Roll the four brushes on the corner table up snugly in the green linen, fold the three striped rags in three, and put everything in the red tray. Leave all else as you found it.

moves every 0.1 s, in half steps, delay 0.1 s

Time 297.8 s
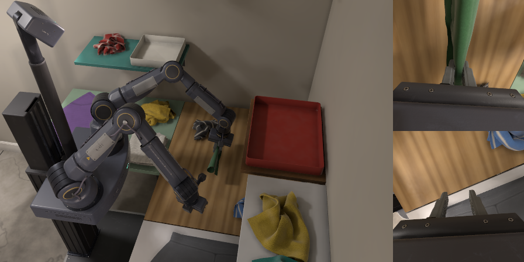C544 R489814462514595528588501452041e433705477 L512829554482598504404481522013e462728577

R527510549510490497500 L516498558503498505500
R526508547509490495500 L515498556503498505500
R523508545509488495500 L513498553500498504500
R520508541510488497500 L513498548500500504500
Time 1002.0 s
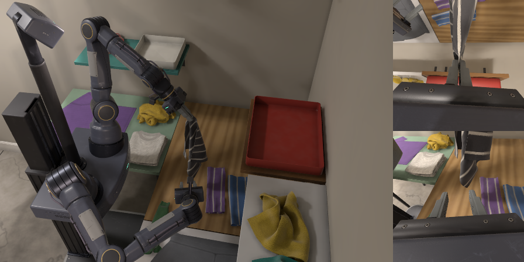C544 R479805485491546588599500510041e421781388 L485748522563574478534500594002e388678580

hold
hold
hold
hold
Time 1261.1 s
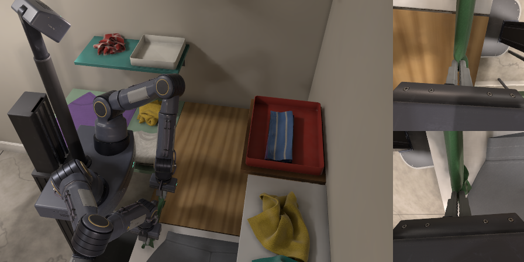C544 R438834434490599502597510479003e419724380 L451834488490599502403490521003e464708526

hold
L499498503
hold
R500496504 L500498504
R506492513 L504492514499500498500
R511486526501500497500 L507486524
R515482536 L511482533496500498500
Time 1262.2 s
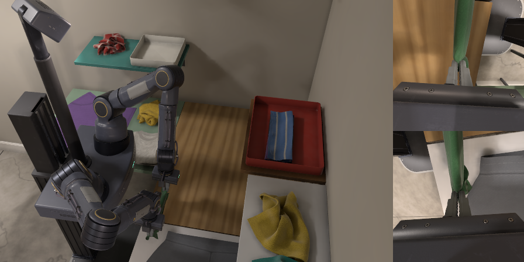C544 R442830442493600502598507479003e425722384 L454830496492600500403492521003e463703534

R515484536500500496500e523504514 L514486534498500497500
R516486535501500495500 L514486534498500497500
R516488535501500495500 L516486535498500497500
R516488535 L515488533498500497500
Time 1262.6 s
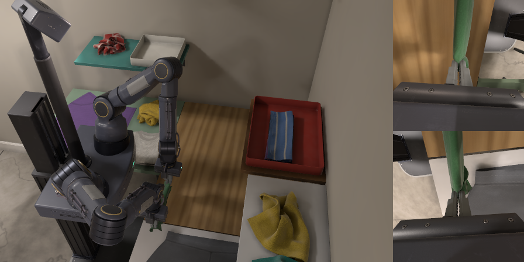C544 R446827449496600503598505480003e430723387 L457826503495600499402495521003e461699541

R516488535500500496500 L515488533500500496500
R515488533500500496500 L515488533500500496500
R515488533500500496500 L515488533498500497500
R516486535500500496500 L517488532498498497500
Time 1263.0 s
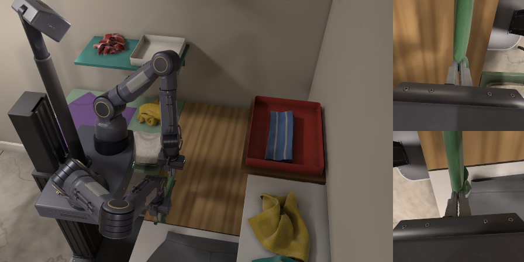C544 R450824456498600503598502480003e435722392 L461824510498600498402498521003e459696548

R517486532500500496500 L517488532498500497500
R517486532501500495500 L517486532498500497500
R517484532e516504518 L519484531498500497500
R519480531500500496500e516502518 L519480531499500494500
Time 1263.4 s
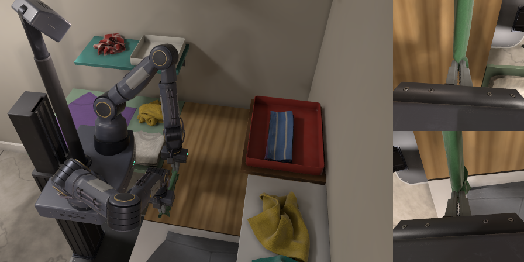C544 R453822463502600503598499480003e439721397 L465822517500600496402501521003e457694555

R521478531500500496500 L520478530499500494500
R521476531501500495500 L520476530
R524474532501500495500 L523474530498500497500
R525472529499500494500 L525470529497500495500
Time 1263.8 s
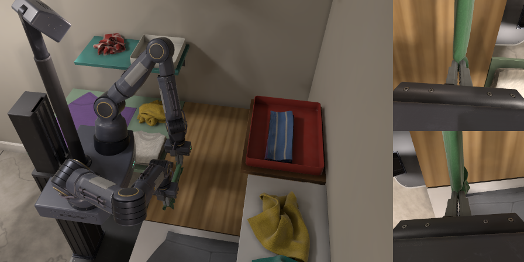C544 R458817470505600503598496479003e442721401 L469817524503600495402504521003e453691563

R525470529499500494500 L525470529499500494500
R525468529500500496500 L525470529499500494500
R524468528500500496500 L524470528
R523472526501500495500 L524470525498500497500
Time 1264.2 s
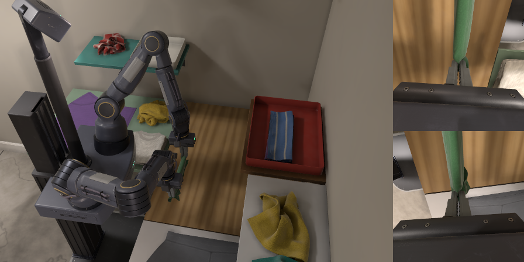C544 R464811476508600502598492480003e445718406 L475811530507600494402508521003e447688571

R522474524501500495500 L522472524497500495500
R520476521500500496500e507498515 L519476519497500495500
R516480518500500496500e508500514 L515480517500500496500
R506490510 L508488509
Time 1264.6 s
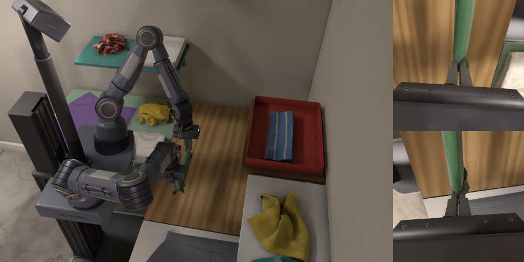C544 R469806481512599502597489479003e446716410 L480805536510599492403511521003e442686577

R502494503501500497500
hold
hold
R497500499
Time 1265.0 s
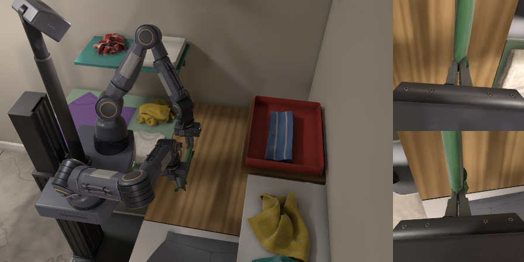C544 R470804483513599502597488479003e446715411 L481804537511599493403512521003e441685578

hold
L496500498
R497498499
hold
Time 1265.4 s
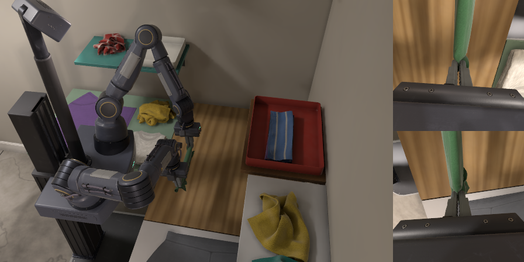C544 R470804483513599502597488479003e446715411 L481804537511599493403512521003e441685577

L499498498499500498500
hold
hold
R500498500 L499496498
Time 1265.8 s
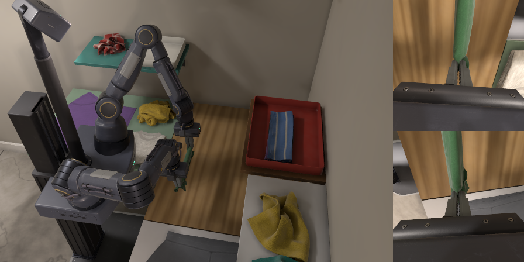C544 R470804483513599502597488479003e446715411 L481804537511599492403513521003e441685577

R505486501499500498500 L503486501499500498500
R509474504500500496500 L509472504498500497500
R514464508 L516464507498500497500
R517460508500500496500 L519460507498500497500
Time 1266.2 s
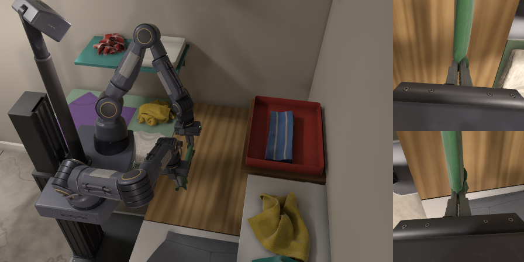C544 R471802483514599502597486479003e446714411 L482802537512599492403514520003e439684578

R520458509500500496500 L519458507497500495500
R521454508500500493500e492488502 L519454507499500494500
R521452508 L521452508499500494500
R521450508500500496500 L523450507
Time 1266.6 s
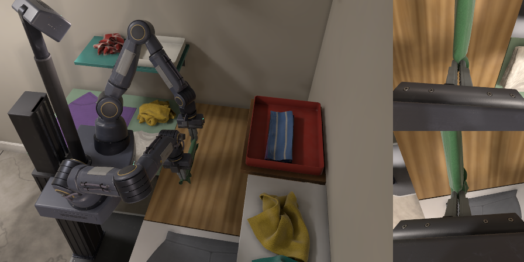C544 R476793485518598502596483480003e444710413 L487793539516598490404517520003e432682581

R522450510500498496500 L523452507498500497500
R523452507500500493500 L523452507497500495500
R522454505500500493500 L520452506497500495500
R519454505 L519452505500500496500
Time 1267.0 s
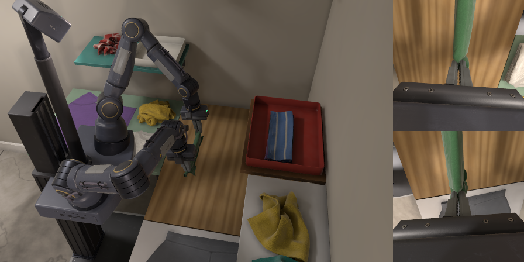C544 R481783487521598502596480480003e442706414 L492783541519598489404521520003e427680582

R516456504500500496500e498492504 L518456503500500496500
R518458503500500493500 L517458501497500495500
R518458503500500493500 L518458503497500495500
R516456504500500493500 L516458504497500495500
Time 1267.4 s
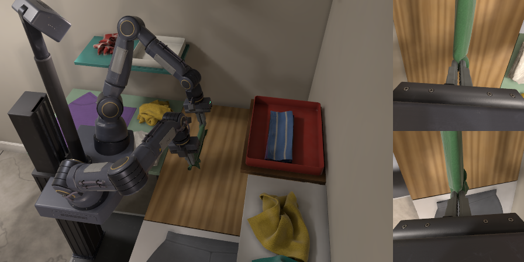C544 R485773488525597502595476480003e441704415 L496773542522597488405524520003e423678582

R516458504 L516458504497500495500
R515458502500498496500 L515458502497502495500
R517460501500500493500 L514458501499502494500
R517460501500500493500 L516458500499500494500
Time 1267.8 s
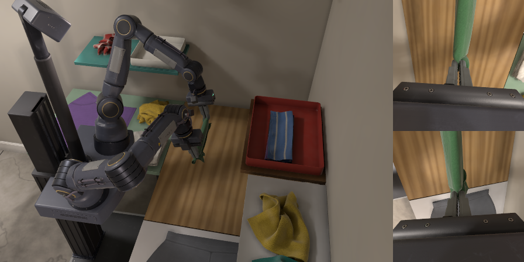C544 R489765489528596502594473480003e440701417 L500765543525596486406528520003e420677582

R515458502500500493500e499496505 L517458501499500494500
R515458502 L517460501497500495500
R516458500501500495500 L516458500497500495500
R518458499500500493500 L517458497497500495500
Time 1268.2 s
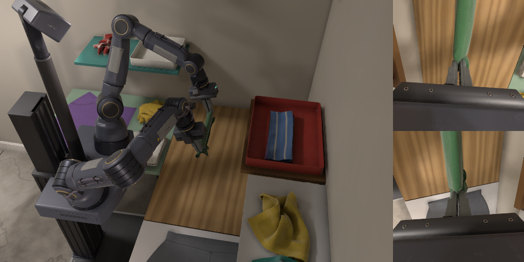C544 R493756489532595502593469480003e439699418 L504756543529594484407532520003e418676581

R519460496500498493500 L519458496497500495500
R519462496499498494500 L519460496497500495500
R519460496499500494500 L519460496499500494500
R520458495500500493500 L520460495499500494500
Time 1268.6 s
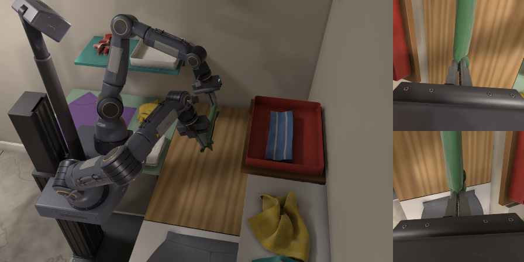C544 R497748489537593503592464481003e437697419 L509747543532593482408535519003e418676581

R522456494500500493500 L522456494498500492500
R522456494499500494500e505498511 L522458494498500492500
R523458495498500492500e507500512 L524456493500500493500
R525460494498500492500 L524458493500500493500
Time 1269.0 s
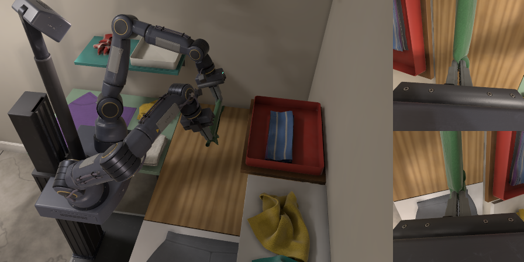C544 R502739488541591502590460481003e437695421 L514739542537591481410540518003e419676581

R526460493499500494500 L525460492499500494500
R526462493500500493500 L525462492498500492500
R528468492499500491500 L528468492498500492500
R528470492498500492500 L528470492499500494500
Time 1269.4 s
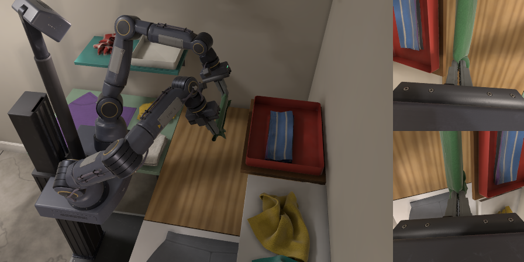C544 R509731486545589501588456482003e437694423 L520730540541589481412544518003e422677580

R529474494499500494500 L530474491500500496500
R531478493 L530476491500500496500e532516499
R533478492500500496500 L533478492500500496500
R533480492 L533480492500500496500
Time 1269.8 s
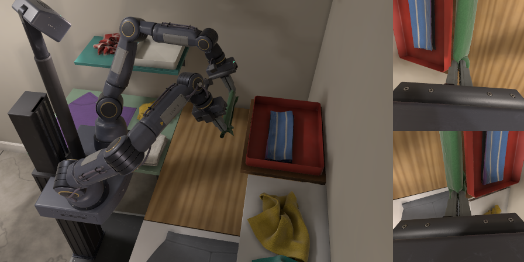C544 R515725485549587500586452482003e439695427 L527725539544587480414548518003e428679580

R534482491500500496500 L533482489500500496500
R536484490500500496500 L536484490497500495500
R536488490500500496500 L536488490
R537492492500500496500 L538492489500500496500
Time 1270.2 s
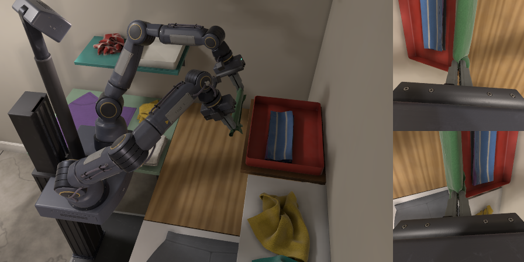C544 R523722483551586500585450482003e441696431 L535721537547586479415550518003e435682578

R539498491 L539498491
R540504490 L542502488
R545510489500500500500e529528529 L545508489500500500500
R545512489 L542512488501500502500
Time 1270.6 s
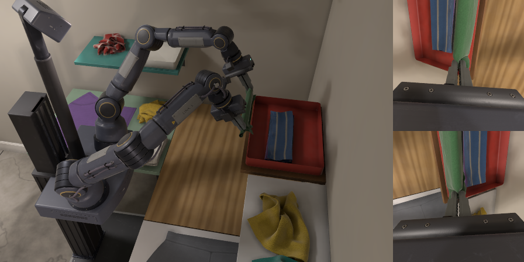C544 R532721481552585500584449482003e445699435 L544721535548585479416551518003e443686574

R539512491500500500500 L540512490
R532508490500500500500 L532510490
R516504495 L516504492500500500500
hold
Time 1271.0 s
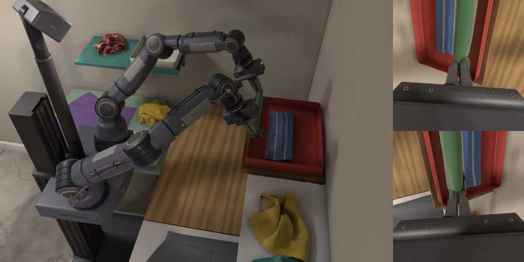C544 R542724479551586500585450482003e449704442 L553724533547586479415550518003e452692569

hold
R496498498
hold
L497500499
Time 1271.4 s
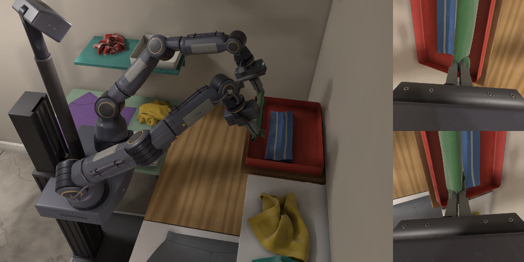C544 R542724479551586499584449483003e450704442 L554724533547586480415550518003e453693568

hold
hold
R497504499501500502500 L499502498
R499508498 L499508498499500503500
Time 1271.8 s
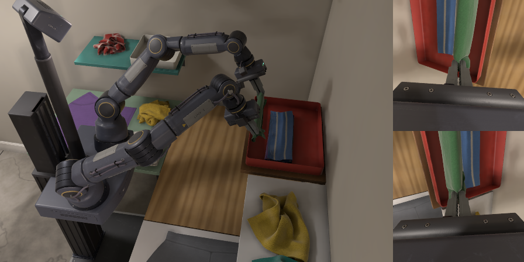C544 R542724479551586500585450482003e450704442 L554724533547586480415550518003e453693568

R502514499501500502500 L502514499
R502516499501500502500 L502516499
R502518499501500502500 L502516499501500502500
R499516498499500503500 L499516498
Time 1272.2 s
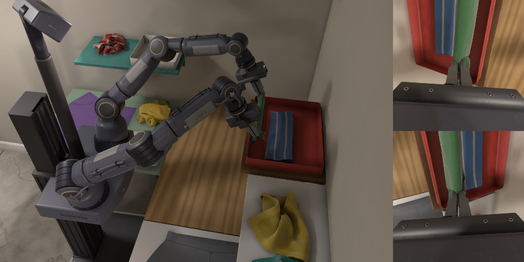C544 R543727479550587500585451482003e451705443 L555727533545587479415549518003e454694568

R499516498 L501516497501500502500
R499518498501500502500 L499518498
R499518498 L498518497501500502500
R499518498501500502500 L496516498499500503500
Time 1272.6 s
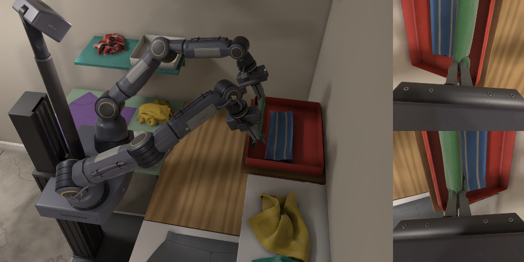C544 R544731479548588500586453482003e452707442 L555731533544588480414547518003e456695568

R497518499501500502500 L497516499
R497520499501500502500 L497518499501500502500
R496518498501500502500 L496520498501500502500
R496518498499500503500 L498518497501500502500
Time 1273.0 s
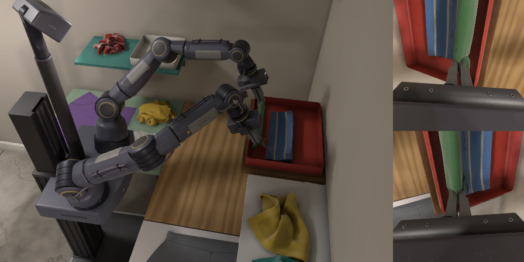C544 R544736479547588501587454482003e452708441 L555736533542588480413546518003e456696569

R497518499501500502500 L497518499499500503500
R498518501501500502500 L497518499
R499516498502500503500 L501518497501500502500
R501518497 L502518496502500503500
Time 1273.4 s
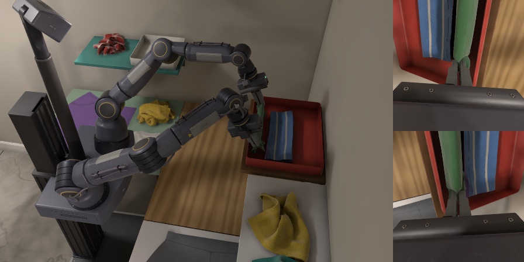C544 R544740479545589501588456482003e453709440 L555740533541589480412544518003e457697569

R505518497501500502500 L505516497
R508516498500500504500 L505514497499500503500
R508512498 L508512498499500503500
R510512497 L510512497501500502500
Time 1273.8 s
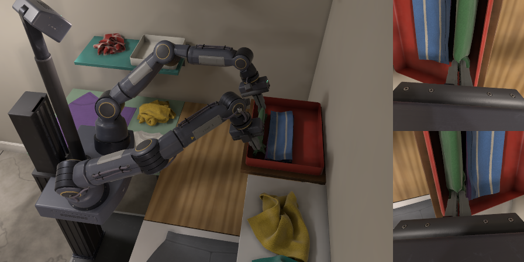C544 R546744479543590501589458481003e454712441 L557744533539590481411542518003e459699568

R509510495501500502500 L509510495501500502500
R507508496 L509508495501500502500
R503504498
L499500498
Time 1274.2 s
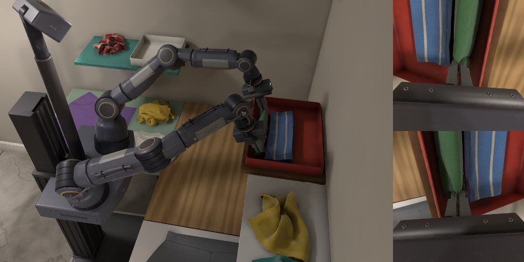C544 R548746478541591502590460481003e456714444 L560746532537591481410540519003e462703565

hold
hold
hold
hold
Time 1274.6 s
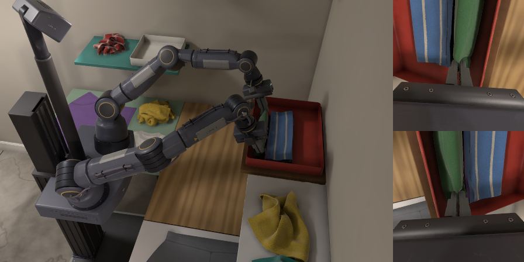C544 R549747478541591502590460481003e456715445 L560747532537591481410540519003e463703565

hold
R496496498
hold
R497498499
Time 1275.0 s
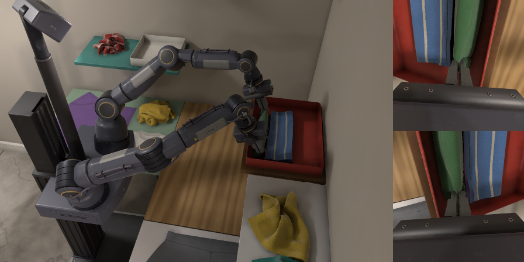C544 R549747478541591502590460481003e456714445 L560747532537591481410540519003e463703565

hold
hold
hold
R496500498 L496500498
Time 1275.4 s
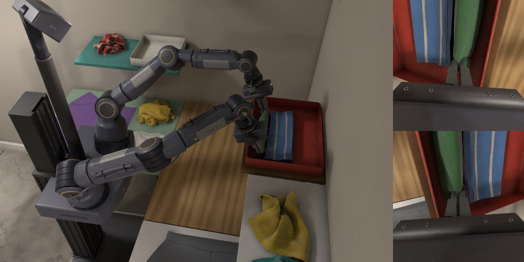C544 R549747478541591502590460481003e456715445 L560747532537591481410540519003e463703565

R496502498 L497502499
R497504499 L499504498
R497504499500500500510 L499504498500500500510
R496504498500500500504 L496502498500500500504
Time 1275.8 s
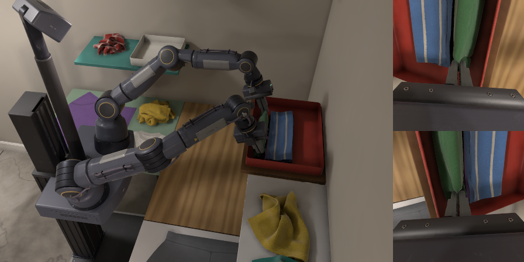C544 R549747478541591502590460481003e456715444 L560747532537591481410540519003e463703565

R495500499500500500507 L495500499500500500507
L493498500
R495498499
hold
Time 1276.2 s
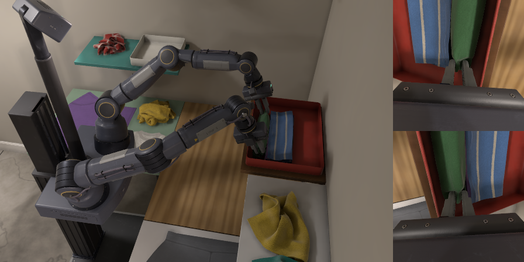C544 R548748478541591502590460481013e456715444 L560748532537591481410540519008e463703565

hold
hold
R496498500500500500503 L497498499500500500503
hold
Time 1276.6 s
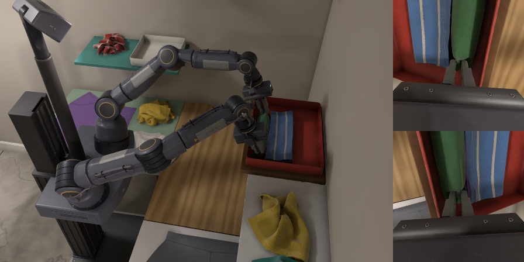C544 R548748478541591502590460481010e456715444 L560748532537591481410540519010e463703565

R495498499500500500504 L495496499500500500504
R496496498
R496494498 L495494499
R496492500 L496490500
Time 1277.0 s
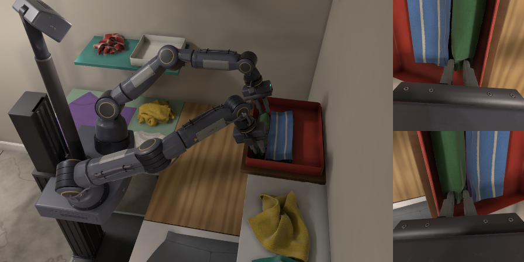C544 R548747478541591502590460481017e456714444 L559748532537591481410540518017e462703565

R495488499499500498500 L497486499
R495484499 L496484498501500497500
R495484499501500497500e503504501 L495486499
R496484500 L496484500499500498500
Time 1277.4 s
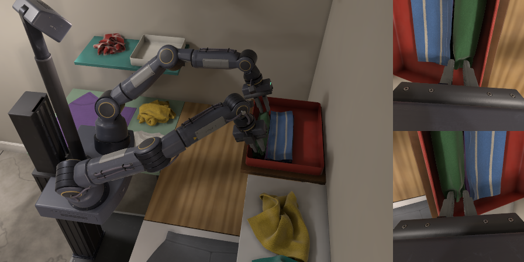C544 R548745478541591501589460481017e455714444 L559745532537591481411541519017e462702565

R495486499 L496484500499500498500
R496482500499500498500 L495480499501500497500
R496476500500500496500 L495476499500500496500
R495474499499500494500 L495474499
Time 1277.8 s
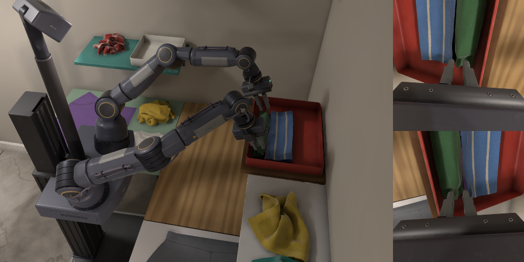C544 R548742478542591501589459481017e455713445 L559742532539590481411542519017e461701565

R495474499 L496474500500500496500
R495476499500500496500 L495476499500502496500
R496476500500500496500 L495476499500500496500
R495476499500500496500 L495476499498500497500
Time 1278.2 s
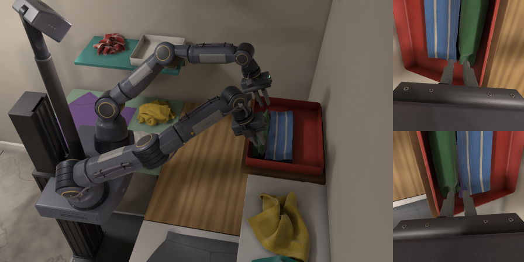C544 R547737479546589501588455481017e454711445 L558737532541589481413545519017e460699565

R495476499500500496500 L495476499498500497500
R495484499 L496484500
L496492498501500497500
hold
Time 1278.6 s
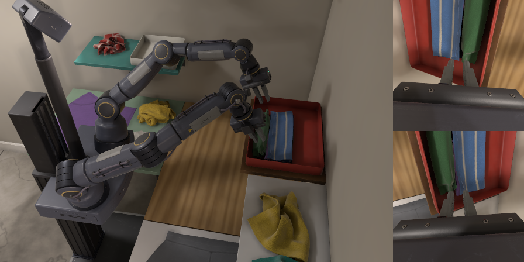C544 R547733479548588500586453481017e453709445 L558733533543588480413547518017e458698566

L497500499
R496496498500500500517 L496496500500500500517
R491484496499500498500 L491482505499500498500
R484468496500500496533 L486466508498500497533
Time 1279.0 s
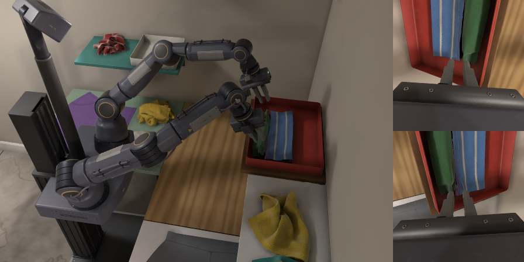C544 R547733478548588500586453481017e453709445 L558733532544588480414547518017e458697566

R475458494499500494500 L481458511500500496500
R473456493500500496522 L478456511500500496540
R471460492500500496500 L475458513500500496540
R468462494498500497514 L473462517500500496540
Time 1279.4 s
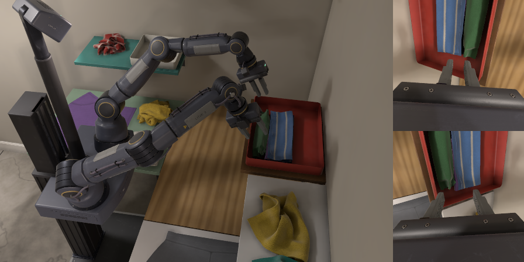C544 R543725478551586500585450482063e450704442 L555725535546586479415550518028e454694568

R463462492 L469464519500500496534
R459464494501500497513e483482473 L465466519499500498533
R464470494 L466468518499500498500e476486522
R468476494501500497500 L473474514
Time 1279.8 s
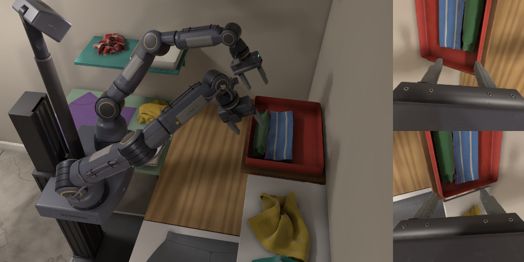C544 R536717477553585499584448482090e446699437 L549718539549585479416552517070e448689572

R479484496499500498500 L484486508499500498500
hold
hold
hold
